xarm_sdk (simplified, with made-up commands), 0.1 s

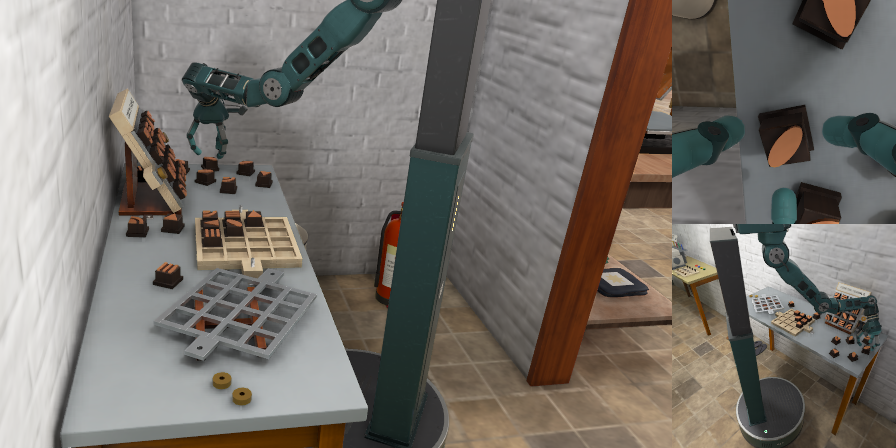R 566 -162 62, 0 -8 -100, -3 100 -8, 60, tips 0 -39 152, 33 19 152, -33 19 152. Base. Camera -288 1398 637, 25 -88 -41, -94 -32 9
arm.set_servo_cartesian([566.0, -161.6, 61.6, -175.2, -0.3, -178.3])
arm.set_gripper_position(348)
arm.move_thumb(0.0, -38.8, 152.3)
arm.move_index(33.1, 19.1, 152.1)
arm.move_middle(-33.5, 19.3, 152.0)
base.move(0.0, 0.0, 0.0)

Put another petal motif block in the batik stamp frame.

arm.set_servo_cartesian([566.6, -162.0, 59.8, -175.0, 0.0, -178.2])
arm.set_gripper_position(350)
arm.move_thumb(0.0, -38.2, 152.2)
arm.move_index(32.7, 18.9, 152.0)
arm.move_middle(-33.5, 19.6, 152.0)
